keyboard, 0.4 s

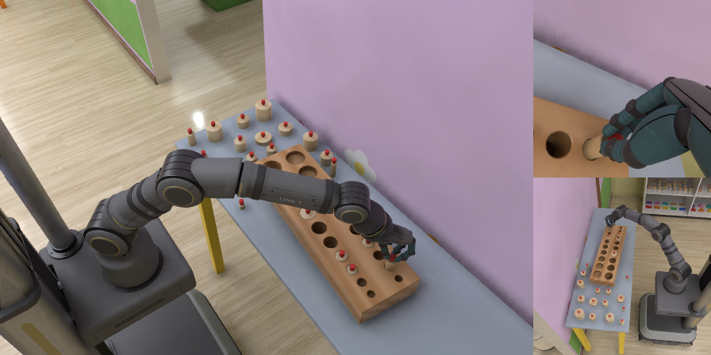R 238 833 529, 0 100 -3, 100 0 -2, 5, tips 13 29 105, 20 44 106, 6 49 105. Base. Camera 939, -3 74 68, 100 4 0

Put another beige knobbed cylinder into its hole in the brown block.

> f20 x5
